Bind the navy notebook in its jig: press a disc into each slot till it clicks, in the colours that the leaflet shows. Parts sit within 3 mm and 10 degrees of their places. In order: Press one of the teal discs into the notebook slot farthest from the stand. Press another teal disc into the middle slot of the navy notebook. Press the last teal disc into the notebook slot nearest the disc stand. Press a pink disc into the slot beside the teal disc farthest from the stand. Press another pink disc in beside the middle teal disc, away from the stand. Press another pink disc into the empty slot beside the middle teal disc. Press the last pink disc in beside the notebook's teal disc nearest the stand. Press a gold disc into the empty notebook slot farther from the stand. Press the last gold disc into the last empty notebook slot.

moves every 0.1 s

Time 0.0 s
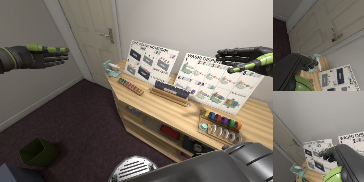C546 R577538322410531530531498595096t515488623i521606624m504606625r487607622l472604602e620593252 L429538342578520559562466430096t515512623i521394624m504394625r487393622l472396602e376575253

R499499500 L499499500
B501504497
L500500499 B503514490
R498499499 B505528481
L493501499 B508541472
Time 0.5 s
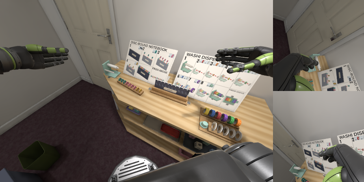C546 R577539322410531530531498595096t515488623i521606624m504606625r487607622l472604602e620593253 L428538342578521559563466430096t515512623i521394624m504394625r487393622l472396602e375575251

B510550466
B511556462
B512558460
B512556460
B511550464
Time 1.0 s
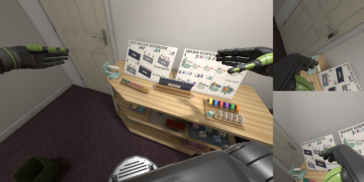C546 R578538322410531530531498595096t515488623i521606624m504606625r487607622l472604602e623593254 L429539342578520559562466430096t515512623i521394624m504394625r487393622l472396602e379575251

B509542471
B506531478
B503518487
hold
hold
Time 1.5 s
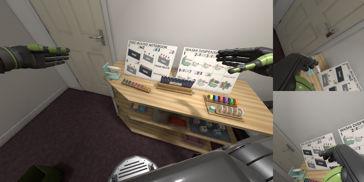C546 R578538322410531530531498595096t515488623i521606624m504606625r487607622l472604602e621594252 L429539343578520559562466430096t515512623i521394624m504394625r487393622l472396602e377575253

hold
hold
hold
hold
hold
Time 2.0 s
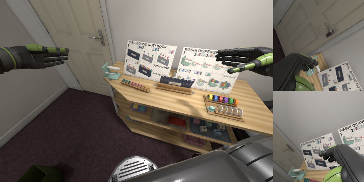C546 R578538322410531530531498595096t515488623i521606624m504606625r487607622l472604602e620593252 L429539342578520559562466430096t515512623i521394624m504394625r487393622l472396602e376575253

R500499500
hold
hold
hold
Ri498500500m500487500r500495501
Ri496500500m500461491r500472499l501485506
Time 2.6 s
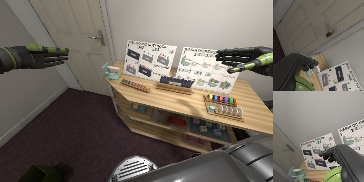C546 R577538322410531530531498595096t515488623i521606624m504604625r487606622l472604602e620593252 L429539342578520559562466430096t515512623i521394624m504394625r487393622l472396602e376575252

Ri495500500m501443468r501440477l505454502
Rm502453453r502441452l507436478
Ri498500500m502476459r505465447l506452454
Rm501494478r502491467
Rl501499477
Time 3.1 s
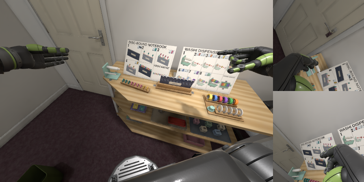C546 R577538322410531530531498595072t515488623i516605624m506544576r490540570l479538567e620593252 L429538342578520559562466430096t515512623i521394624m504394625r487393622l472396602e376575252

Rr500500497l501500495
Rl501500498
Rl500500498e496505511
Rr500500499e492509520
Re491509522
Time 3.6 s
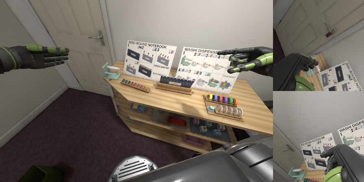C546 R578538322410531530531498595072t515488623i516605624m506544575r490540567l479538560e618595256 L429538342578520559562466430096t515512623i521394624m504394625r487393622l472396602e376575253

Rl500501499e492507521
Re491506521
Re490506522
R499499500500500499500t500504501i499496501e490505522
R491503506502498495500t500512501i499489501e494502515
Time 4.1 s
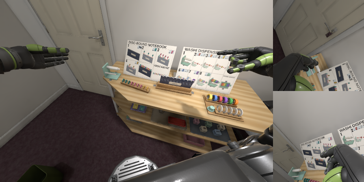C546 R577538322410531530531498595071t515488623i515605624m506544575r490540566l478539560e613599268 L429539342578520559562466430096t515512623i521394624m504394625r487393622l472396602e376575252

R481508514505495490500t500511501i500489501
R471512521507492485500t500513500i500487500
R465514526509490481500t500512500i500487500
R462516529510490479500t500513500i500487500
R461517529510490479500t500514500i500487500
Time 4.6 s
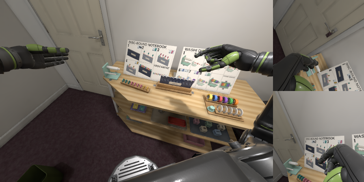C546 R562546335419554522512479597040t515508624i515584625m506544575r490540566l478539560e615595272 L429539342578520559562466430096t515512623i521394624m504394625r487393622l472396602e376575252

R461517528510490480500t500512500i500488500
R461516528510490480500t500510500i500488500
R463516527510490481500t500509500i500488500
R466516525509491482500t500509500i501488500e500476524
R466516525509491482500t500509500i500495500e481497539
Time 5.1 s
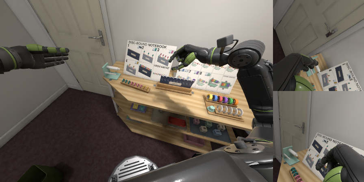C546 R541558351442579519479463591013t515525624i516564625m506544574r490540566l478539560e616580286 L429539342578520559562466430096t515512623i521394624m504394625r487393622l472396602e376575252

R463516527510491481500i500497500e468506547
R460517529510491481500t501511497i502488496m500500499r500500499l501500499e464505545
R460516528510491482500t500504500i500498500m500500499r500501500l501500500
R461517527509491483500t501511497i502489497m500500499r500500499l500500499
R461517527509491483500t502520492i503482492m500500497r500500497l500500498
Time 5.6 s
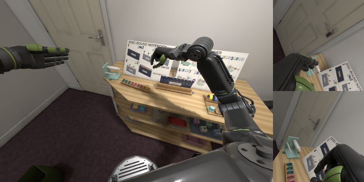C546 R523568366466591524453461579000t516535623i517557624m506544574r490540566l479539559e601582303 L429539342578520559562466430096t515512623i521394624m504394625r487393622l472396602e376575252

R461518528509492483500t500503499i500497499m500500501r499500500l500499500
R461518528509492483500t499492503i498510503r500500501l500500501
R461518527508492484500
R461518527508492484500i498507502
R461519528509491483500
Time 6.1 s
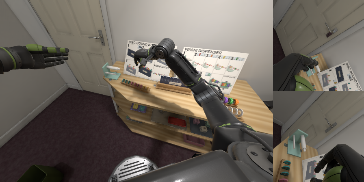C546 R503579382492593534430470565004t515533624i516560625m506544575r490540566l479539559e580580317 L429539342578520559562466430096t515512623i521394624m504394625r487393622l472396602e376575252

R461520528509491483500
R465523525508492485500
R470528520508493486500
R479532515506495490500
R488535509
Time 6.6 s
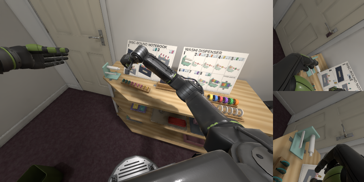C546 R486593395511588547415484550005t515532625i515561625m506544575r490540566l479539559e562578322 L429539342578520559562466430096t515512623i521394624m504394625r487393622l472396602e376575252

R496534504
R499529500
R501518500
R501507499
hold
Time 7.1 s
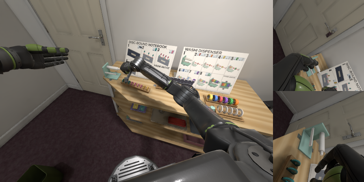C546 R485606396511587547415484550005t515532625i515561625m506544575r490540566l479539559e560584320 L429539342578520559562466430096t515512623i521394624m504394625r487393622l472396602e376575252

hold
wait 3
R502497499
hold
hold
hold
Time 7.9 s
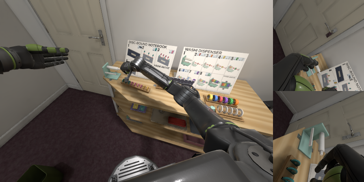C546 R485606396511587547415484550005t515532625i515561625m506544575r490540566l479539559e561584320 L429539342578520559562466430096t515512623i521394624m504394625r487393622l472396602e376575252

R502508500
R503517501500499500500
R503522501
R503523500
R502521500
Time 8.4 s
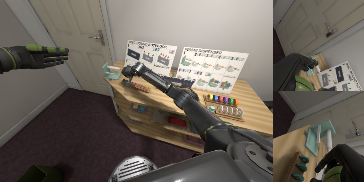C546 R486616396511587547414484549005t515532625i515561625m506544575r490540566l479539559e561588318 L429539342578520559562466430096t515512623i521394624m504394625r487393622l472396602e376575252

R502516500
R501508499
hold
R501499499
hold
R501500499
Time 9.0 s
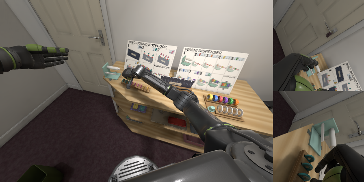C546 R486619397511587547414484549005t515532625i515561625m506544575r490540566l479539559e561590317 L429539342578520559562466430096t515512623i521394624m504394625r487393622l472396602e376575252

R501505499
R501511499
R501514499
R501512499
R501507499
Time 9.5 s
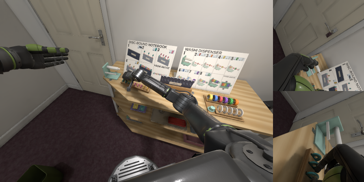C546 R486626396511587547414484549005t515532625i515561625m506544575r490540566l479539559e561592316 L429539342578520559562466430096t515512623i521394624m504394625r487393622l472396602e376575252

hold
hold
Rt500506500i501496500
hold
Rt500506499i501495500
Rt500506499i500495500
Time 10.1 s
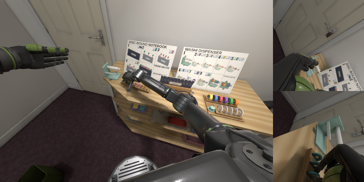C546 R486626396511587547414484549000t515538625i516557625m506544575r490540566l479539559e561593316 L429539342578520559562466430096t515512623i521394624m504394625r487393622l472396602e376575252

Rt500505500
Rt500504499i500496499
R501499500t501513495i502487494m500500497r500500498l500500498
Rt503522490i505478489r500500497l501500497
Rt503524488i505477488m500500497
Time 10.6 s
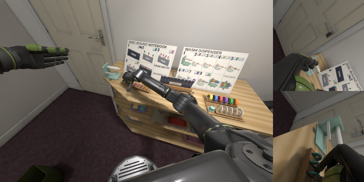C546 R486626397511587547414484549000t515540624i516555625m506544572r490540564l479539558e561593316 L429539342578520559562466430096t515512623i521394624m504394625r487393622l472396602e376575252

Rt503524489i505477489m500500497r500500497l501501497
Rm500500497r500500497
Rm500500497l500500498
Rm500500497r500500497l500500498
hold
Rm500500497r500501497l500501498
R501497499
R501490499m500500497l500501498
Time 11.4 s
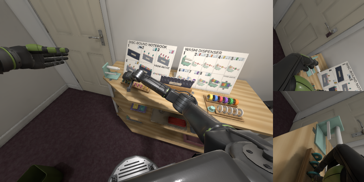C546 R486626396511587547414484549000t515540624i516554625m506544566r491541558l479541553e561593316 L429539342578520559562466430096t515512623i521394624m504394625r487393622l472396602e376575252

R502480499m500500497r499501499
R507469498e508485507
R515462497499499500500
R530465494498499500500t506524489m500501499r500501499l500501499
R542472492497498501500
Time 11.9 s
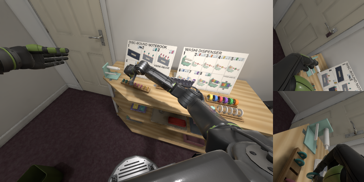C546 R493610395511588547414485549000t512541623i516554625m506544563r490542557l478541551e568586318 L429539342578520559562466430096t515512623i521394624m504394625r487393622l472396602e376575252

R548476492497498501500
R549476492497498501500
R548476491497498501500
R548477491497498501500
R549479491497498501500t508523489r500501500
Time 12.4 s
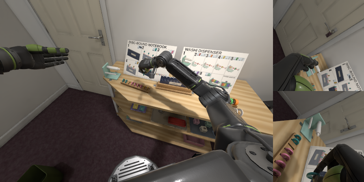C546 R518598391507590542412485546000t513541623i516554625m506545563r490542556l478542551e590580312 L429539342578520559562466430096t515512623i521394624m504394625r487393622l472396602e376575252

R550482491497498501500
R551486491497498501500
R551489491497498501500
R552493491497498501500
R552496491497498501500
